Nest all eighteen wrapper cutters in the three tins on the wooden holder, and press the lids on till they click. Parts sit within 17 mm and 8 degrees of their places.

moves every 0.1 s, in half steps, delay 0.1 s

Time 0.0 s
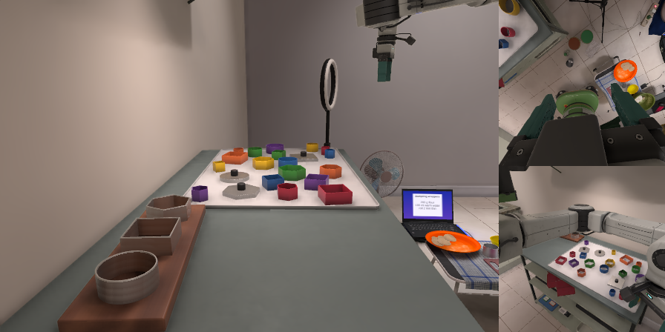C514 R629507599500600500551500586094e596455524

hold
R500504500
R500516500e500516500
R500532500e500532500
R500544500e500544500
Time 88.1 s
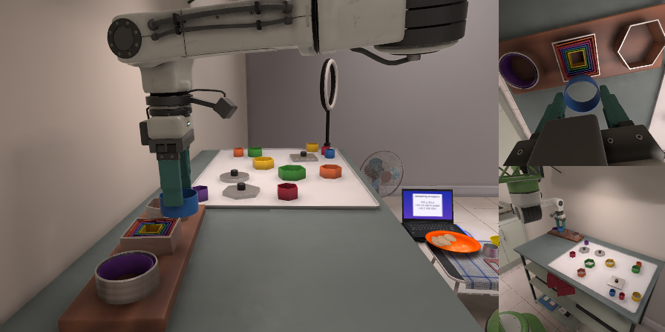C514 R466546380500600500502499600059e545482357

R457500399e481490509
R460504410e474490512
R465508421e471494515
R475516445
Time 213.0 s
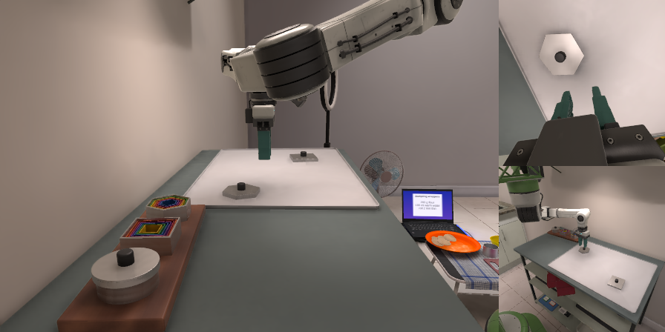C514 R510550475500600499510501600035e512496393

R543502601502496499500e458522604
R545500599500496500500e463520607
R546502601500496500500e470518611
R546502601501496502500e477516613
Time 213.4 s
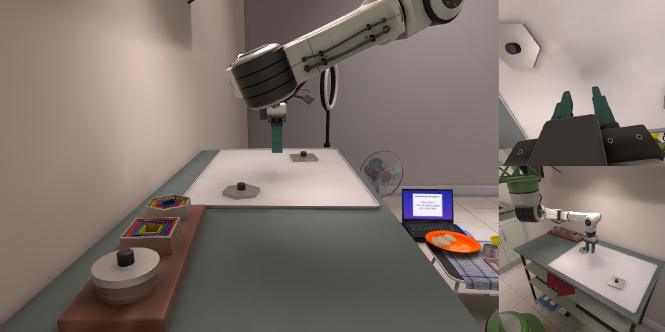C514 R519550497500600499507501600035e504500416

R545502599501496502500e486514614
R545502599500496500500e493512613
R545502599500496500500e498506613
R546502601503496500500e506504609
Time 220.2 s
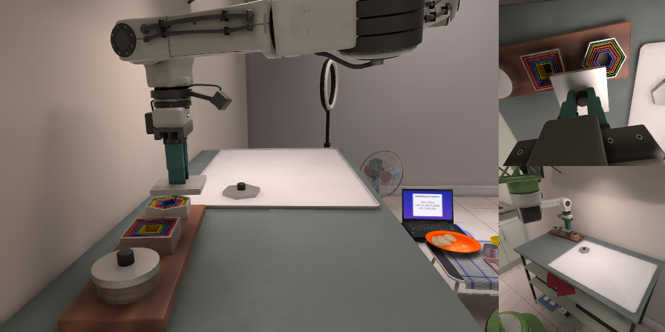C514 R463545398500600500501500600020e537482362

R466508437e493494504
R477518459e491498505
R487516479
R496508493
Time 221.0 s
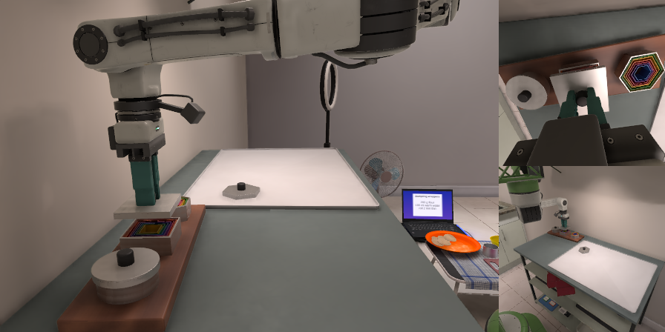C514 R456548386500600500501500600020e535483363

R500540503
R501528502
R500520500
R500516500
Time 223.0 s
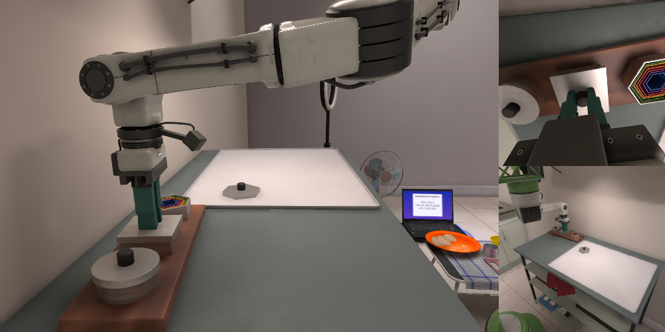C514 R456558386500600500500500600020e535489364

hold
hold
hold
R500498500
R500496500
hold
hold
R500496500500500500515
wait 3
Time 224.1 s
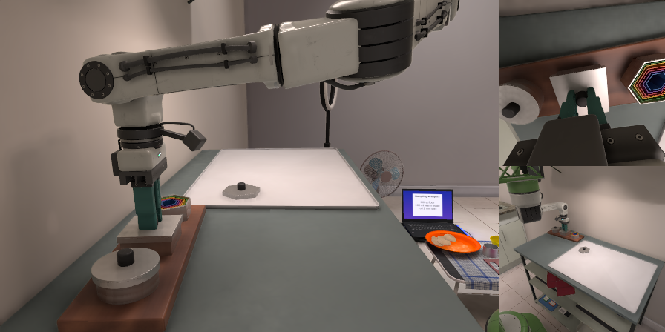C514 R456558386500600500500500600020e535489364

hold
hold
hold
hold
R501486502
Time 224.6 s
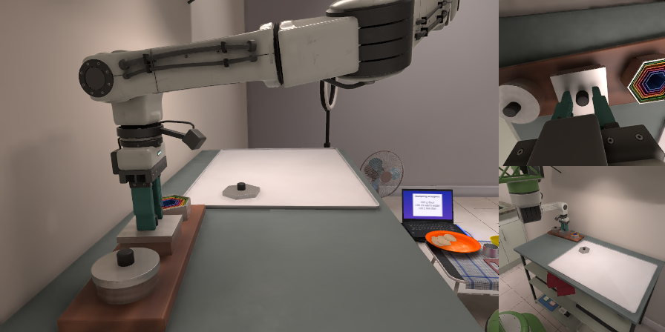C514 R456557386500600500500500600035e535489364

R503464503
R509450519
R523456547500496500500e503480492
R534472572500494500500e503488495
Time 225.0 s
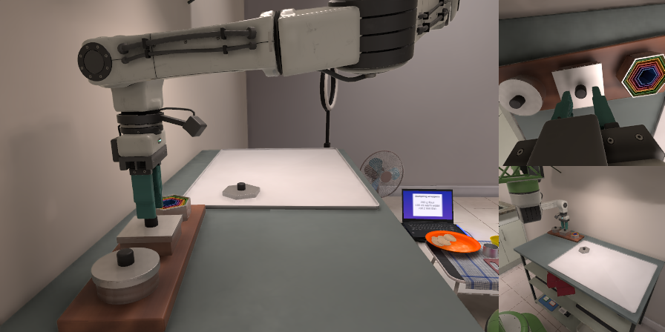C514 R458550389500600500500500600035e536485363

R541490586500492500500e503506500
R545502596502492499500e497514505
R545506599502490499500e491516511
R545506599500490500500e486516515
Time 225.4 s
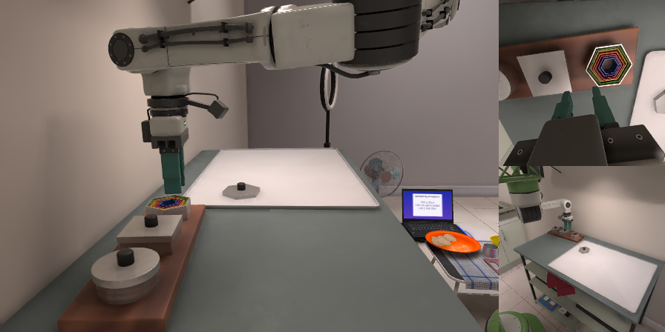C514 R466548408500600500494500600035e536487364

R546506598500490500500e482518519
R546506598502492499500e477518523
R543506598502492499500
R543506598500490500500
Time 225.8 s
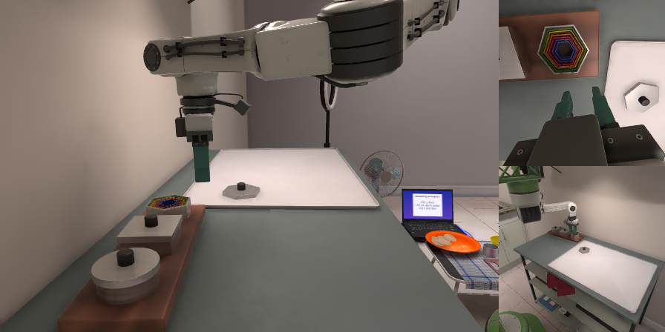C514 R476550428500600500487500599035e531490368

R545506596500490500500
R545506596500490500500e463520543
R545510596502490499500e460520548
R540522588502492499500e466526549
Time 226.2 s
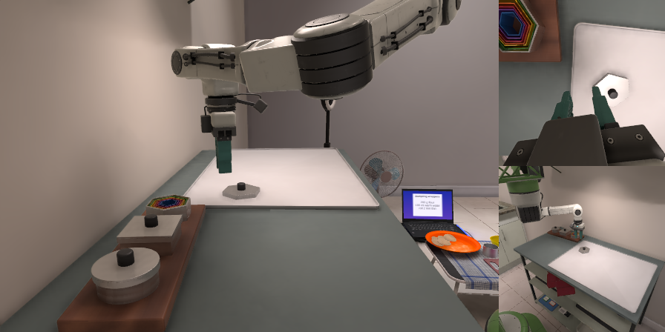C514 R485551449500600500480500598035e523495378

R532538570500492500500
R523544547500494500500
R511542525500496500500
R504528507
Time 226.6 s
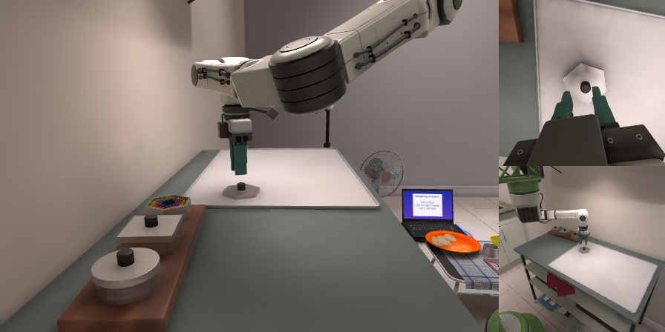C514 R492559462500600500475500597035e520502385

R501512502
hold
hold
R500516500500498500500
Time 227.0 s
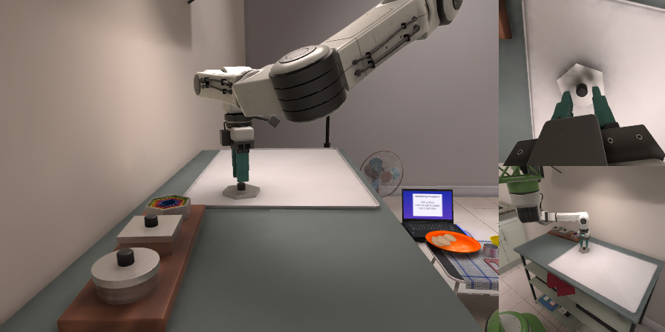C514 R492562463500600500474500597035e521503385

R500532500
R500534500
R500522500
R499512498
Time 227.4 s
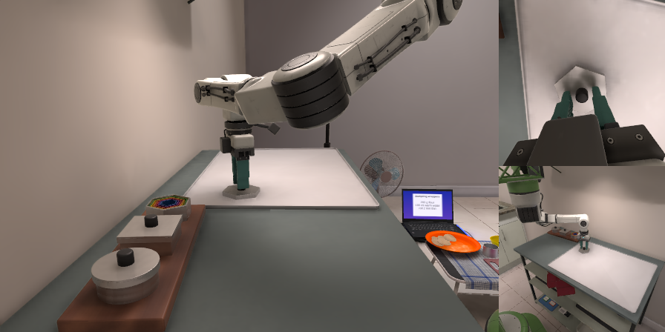C514 R492567463500600500474500596035e522506386

hold
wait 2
R501498502500500500475
hold
hold
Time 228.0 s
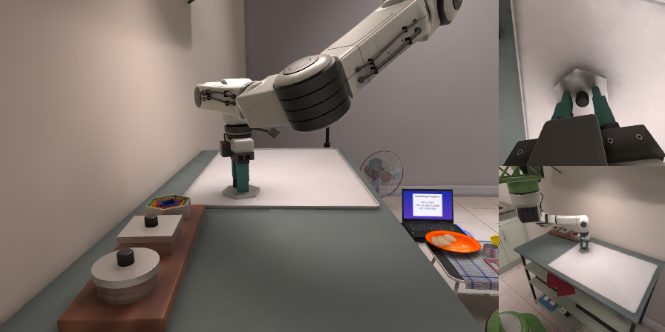C514 R492568463500600500473500596035e522506386

hold
hold
hold
R502486499
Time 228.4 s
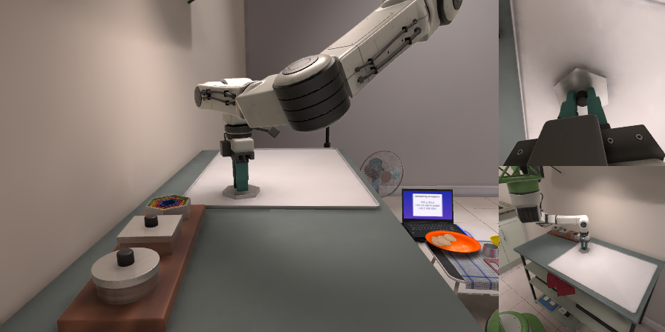C514 R492568463500600500473500596020e522506386

R502464499e492478494
R496440495e488466489
R491422489500496500500e488462486
R478424472502492499500e497464479
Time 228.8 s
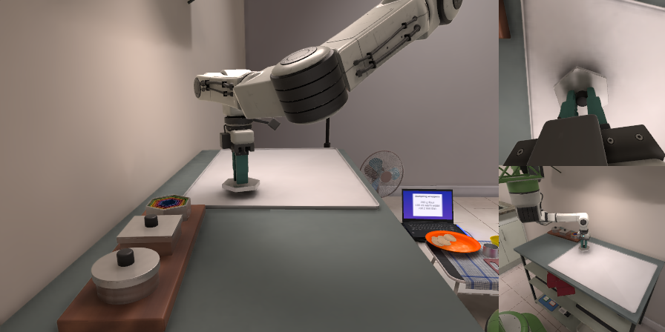C514 R491559462500600500473500596020e520500384

R460440445500490500500e508462466
R445460426500488500500e517466461
R439476418500488500500e521474463
R436486415500488500500e520478469
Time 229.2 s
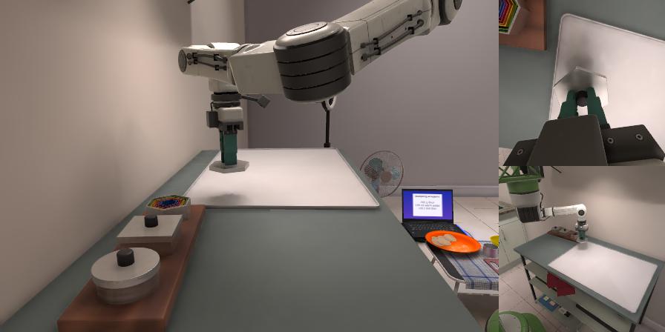C514 R482548450500600500466500594020e523494377

R435490414500488500500
R436490415500488500500
R436490415498488501500
R439492418498490501500
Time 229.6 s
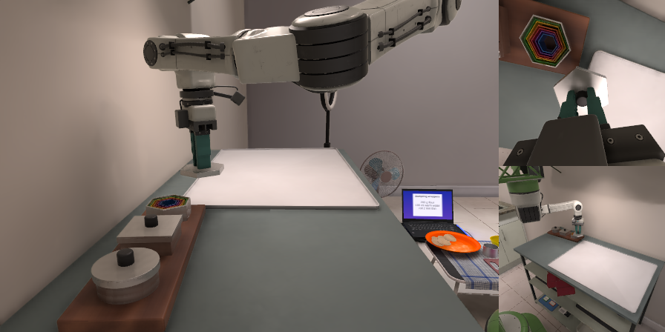C514 R468546432501600501458500591020e526490373

R447498427498490501500e502486493
R458506443500492500500e497486497
R473514463500494500500
R486514481
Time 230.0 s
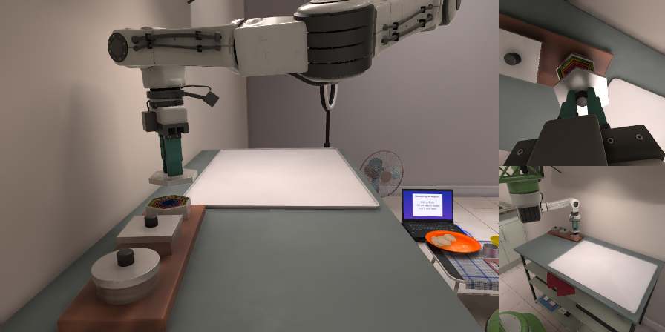C514 R458546418501600500452500588020e526488372

R495508494
hold
hold
hold
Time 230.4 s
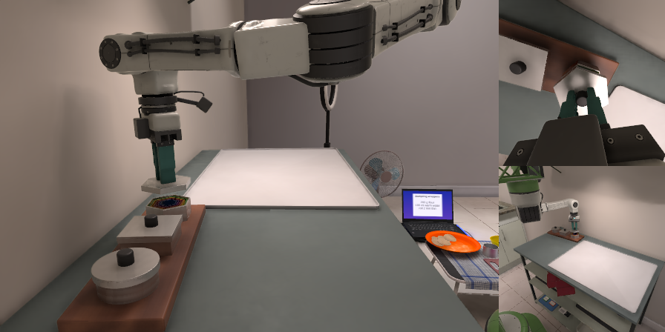C514 R457548416501600500451500587020e526489372

hold
R501518502500498500500
R500536503
R500538503
R500528500
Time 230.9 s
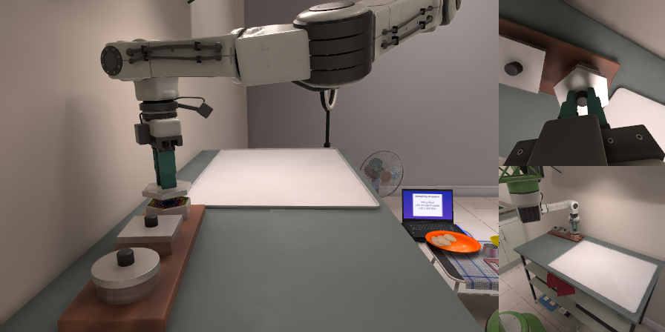C514 R457553417501600500450500587020e526492373

R502522499
R502516499
R500508500
hold
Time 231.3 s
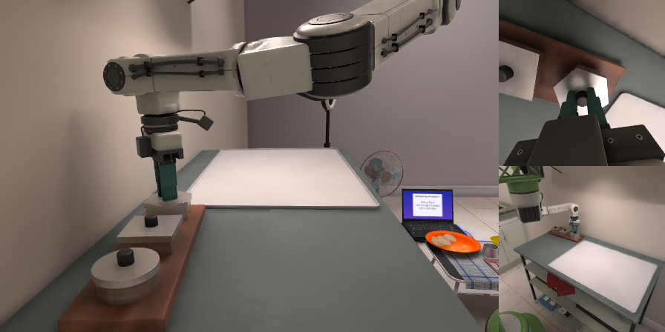C514 R457557416501600500450500587020e527494373

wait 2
R500500500
R500506500
R501510502
R501514502
R501518502
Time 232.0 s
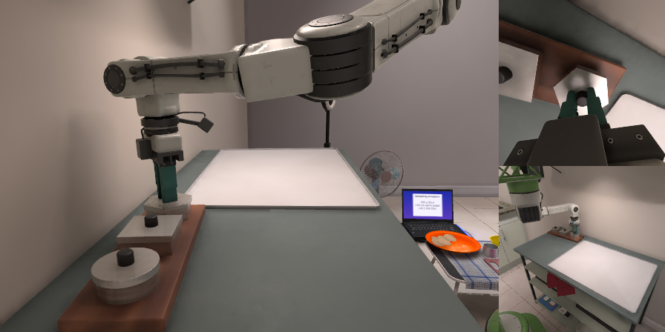C514 R457558416500600500450500587020e527494374

R500522500
R500528500
R501532502
R501534502
R501538502
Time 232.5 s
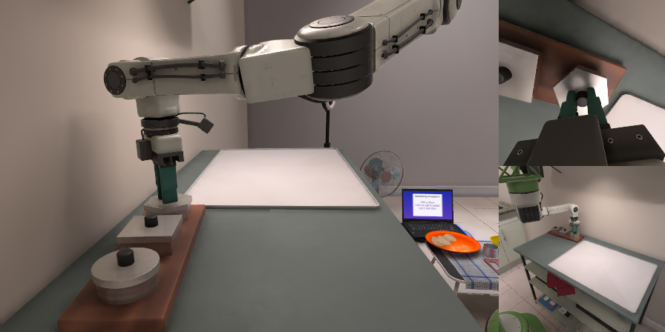C514 R457558416500600500450500587020e527495374

R501542502
R498500501
R500500500500500500500
hold
hold
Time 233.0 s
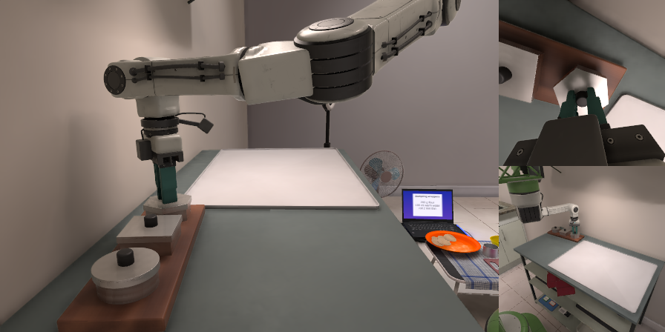C514 R456558416500600500450500587020e527495374

hold
hold
R501498502
hold
R501496502
hold
hold
R500498500500500500500
hold
hold
hold
R500498500500500500520
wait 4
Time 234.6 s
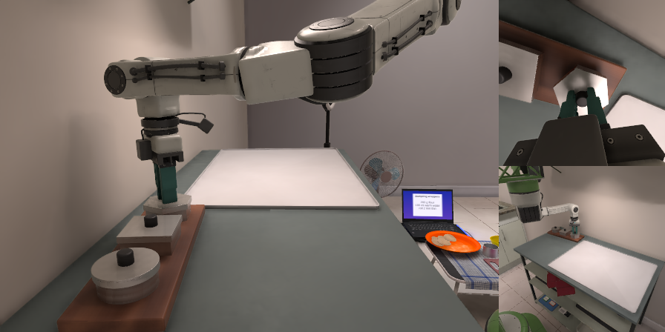C514 R456558416500600500450500587028e527495374

hold
hold
hold
R501490502
R501462502
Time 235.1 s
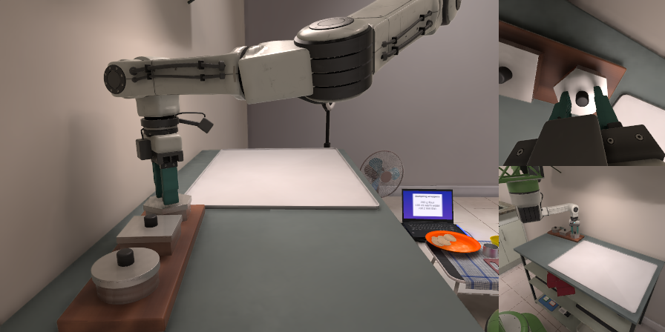C514 R456558416500600500450500587040e527495374

R503432500
R502408499
R500404500e491450489
R500420500e491452492
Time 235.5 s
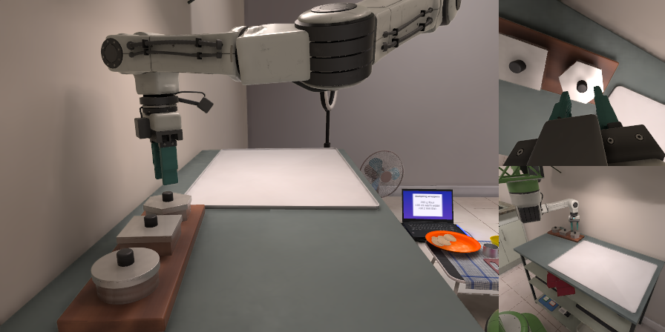C514 R457542416500600500450500587040e526487371

R501444502
R500472500
hold
hold
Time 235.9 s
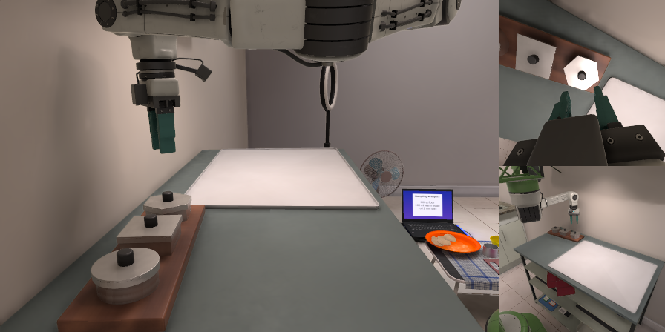C514 R457533416500600500450500587040e525482371

hold
hold
hold
R500502500
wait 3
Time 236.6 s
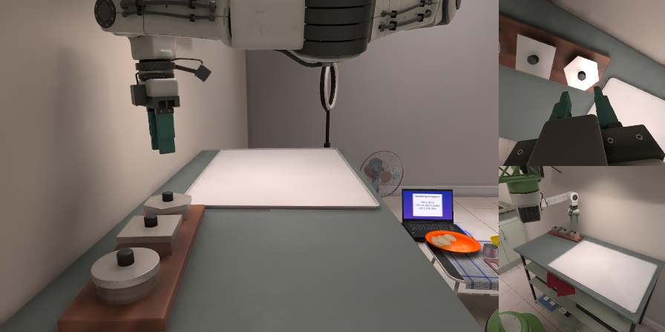C514 R457533416500600500450500587040e525482371

hold
hold
hold
hold
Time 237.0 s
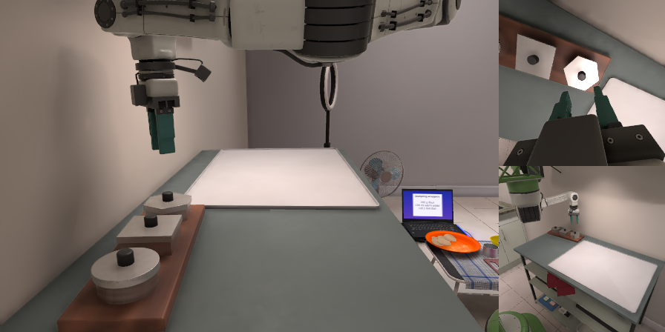C514 R457533416500600500450500587040e525482371

hold
hold
hold
hold
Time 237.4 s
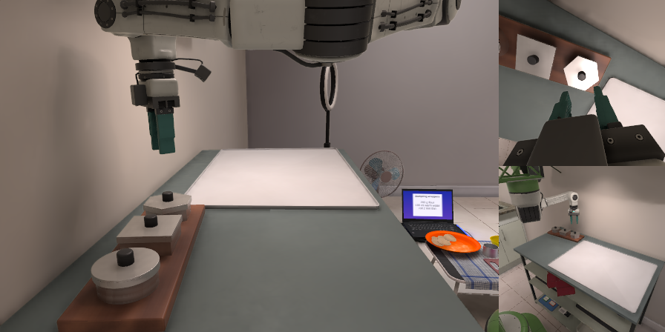C514 R457533416500600500450500587040e525482371

done
